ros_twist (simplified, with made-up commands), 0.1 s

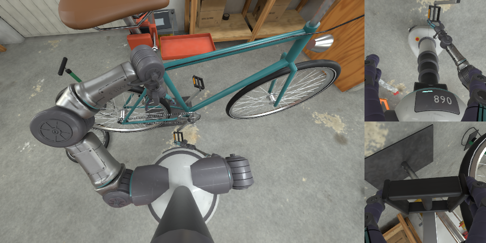R 268 -13 551, 57 43 -70, 0 85 52, 73, tips 0 -43 96, 8 42 97, -8 42 97. L 268 43 1129, 0 0 -100, 0 -100 0, 83, tips 0 50 96, 8 -49 97, -8 -49 97. Camera 38 -7 1503, 39 -5 -92, -12 -99 0

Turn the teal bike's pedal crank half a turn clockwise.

right_twist: {linear: {x: -0.001, y: 0.135, z: 0.125}, angular: {x: 1.13, y: 0.06, z: 0.07}}
right_gripper: {position: 0.058}
right_thumb: {thumb_x: 0.000, thumb_y: 0.000, thumb_z: 0.000}
right_index: {index_x: 0.000, index_y: 0.000, index_z: 0.000}
right_middle: {middle_x: 0.000, middle_y: 0.000, middle_z: 0.000}
left_twist: {linear: {x: 0.000, y: 0.000, z: 0.000}, angular: {x: 0.00, y: 0.00, z: 0.00}}
left_gripper: {position: 0.083}
left_thumb: {thumb_x: 0.000, thumb_y: 0.000, thumb_z: 0.000}
left_index: {index_x: 0.000, index_y: 0.000, index_z: 0.000}
left_middle: {middle_x: 0.000, middle_y: 0.000, middle_z: 0.000}
